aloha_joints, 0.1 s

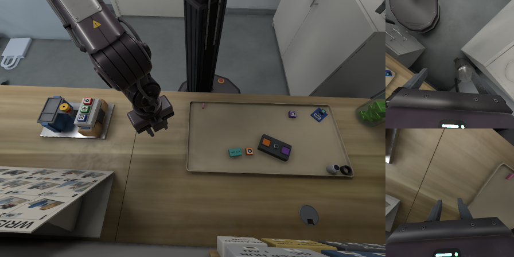R joints 79 104 -110 110 -60 -7 99, 262 -498 847, 0 0 -100, 10 100 0, 38. L joints -30 116 11 108 -63 15 121, 410 422 975, 0 0 -100, 0 100 0, 110. Torso joints 769. Base. Camera 512 -553 1353, -33 26 -91, 61 79 0
[-0.521, 2.021, 0.199, 1.891, -1.103, 0.256, 2.116, 1.00, 1.376, 1.822, -1.916, 1.919, -1.045, -0.124, 1.722, 0.34, 0.769, 0.000, 0.000, 0.000]

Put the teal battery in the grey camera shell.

[-0.521, 2.021, 0.199, 1.891, -1.103, 0.256, 2.116, 1.00, 1.361, 1.754, -1.903, 1.911, -1.045, -0.131, 1.617, 0.34, 0.769, 0.000, 0.000, 0.000]
